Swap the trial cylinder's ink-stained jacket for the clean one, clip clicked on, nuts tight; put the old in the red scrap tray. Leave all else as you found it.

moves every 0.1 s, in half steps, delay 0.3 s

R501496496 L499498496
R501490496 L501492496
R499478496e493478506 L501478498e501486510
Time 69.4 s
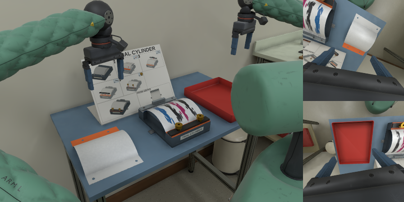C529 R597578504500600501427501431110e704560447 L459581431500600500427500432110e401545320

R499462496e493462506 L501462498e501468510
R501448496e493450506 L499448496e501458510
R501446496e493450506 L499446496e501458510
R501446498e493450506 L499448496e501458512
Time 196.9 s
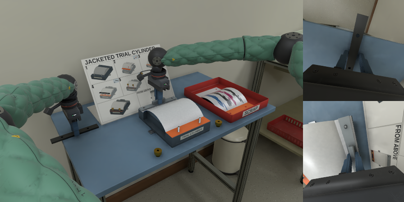C529 R505632487500600500446500584011e628560457 L415646448500600500447500585035e426555325

L499498496500500500475
hold
hold
hold
hold
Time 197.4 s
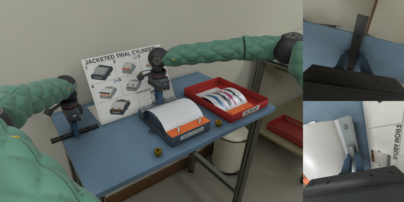C529 R505632487500600500446500584011e628560457 L415646448500600500447500585026e426555325

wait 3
R497490495500500500515 L499474496
L499448496
L501416498
R497486495 L505396497
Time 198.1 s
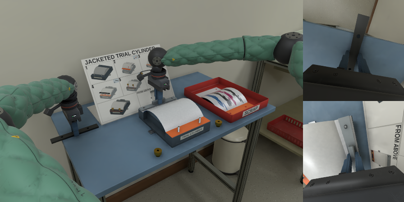C529 R505632487500600500446500584011e628560457 L415645448500600500447500585026e426554325

R501474496 L518390497
R505458497500498500500 L536402496
R526442489500488500500 L571436495e523472515
R550440478500474500515 L599470492e523476517
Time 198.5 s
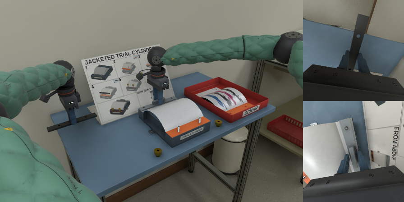C529 R504630486500600500446500584026e628559457 L416626448500600500447500585026e428545322

R574460466498462501500 L613490490e522486521
R589484460498452501500 L613494490e521492523
R596498457500448500500 L611496491e522492527
R600498454500448500500 L614496492e527490530
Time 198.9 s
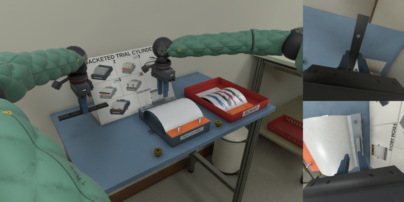C529 R514619482500600500432500574037e639556456 L436618447499600500447500585026e432536321

R599496453500448500500 L613496490e529490531
R599498453499446498500 L613496490e530492533
R600498454499446498500 L615494490e533492537
R598498455498448499500 L611496489e535492538
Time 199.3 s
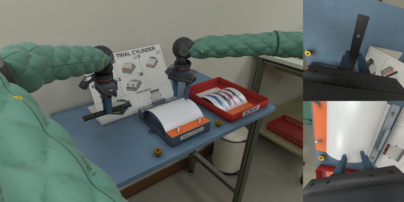C529 R535619474499600501410499543041e660559453 L459618445500600500447500585026e436531323

R598498455498448499500 L611496491e538494540
R594500456500450500500 L611494491e540494541
R581518462500456500500 L615496490e545492544
R560536469498468499500 L611496489e547494543
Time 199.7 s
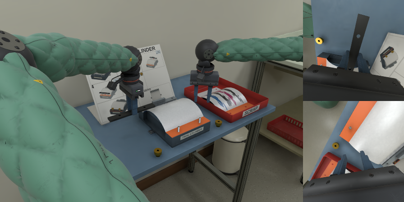C529 R556620464500600500400500506041e681564448 L484618444499600500447500585026e444526328

R535546482498482499500 L611496491e550494547
R512544491499492498500 L612496493e552496548
R501534496 L609494491e554496546
R499524496 L603498489e553500544
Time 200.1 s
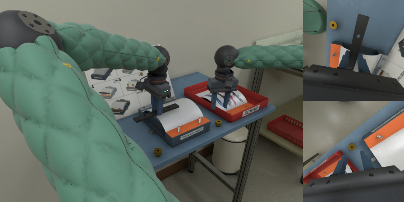C529 R569626458500600500402499481041e694571443 L508618442500600500447500585026e453521335

R499512496 L580502491e544504540
R499504496 L558508493
L534514495
L515516496
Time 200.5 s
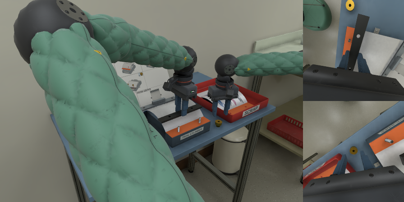C529 R570633458500600500402500480041e694573443 L529619441500600500447500585026e464518341

L505512497
L501506498
hold
hold
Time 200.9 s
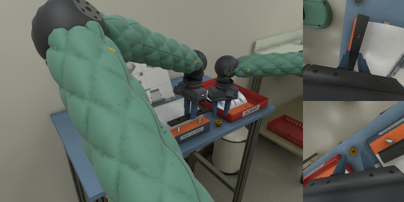C529 R569633458500600500402500480041e694573443 L534623440500600500447500585026e466519344

hold
hold
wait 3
R499516498 L501502496
R500534500 L501510496500498500500
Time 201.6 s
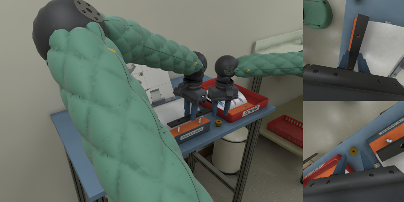C529 R569633458500600500402500480041e694573443 L534623441500600500447500585026e466519344

R500544500 L501518496
R499540498 L499520498
R499530498 L499520498
R499520496 L501520496
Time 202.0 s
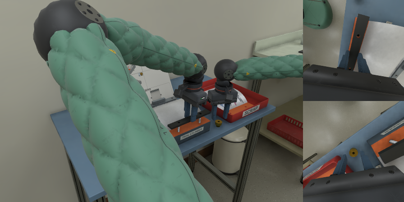C529 R569639459500600500402500480041e694575444 L534626440500600500446500584026e466520345

R499510496 L501518496
R499506496501500502474 L499516496
L499510496
L499506498
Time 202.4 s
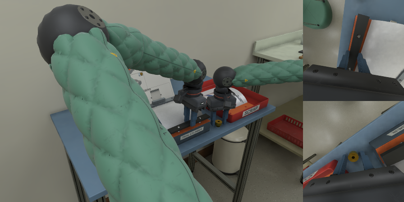C529 R569645459500600500402500480041e694577444 L534631440500600500446500584026e467523347

hold
hold
hold
hold
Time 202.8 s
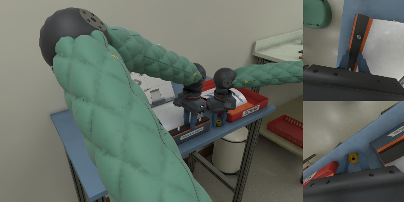C529 R569646459499600500402499480029e694577444 L534633440500600500446500584026e467524348

L501500496502500499510
hold
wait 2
R501484498e494492502
R501464498e494482500
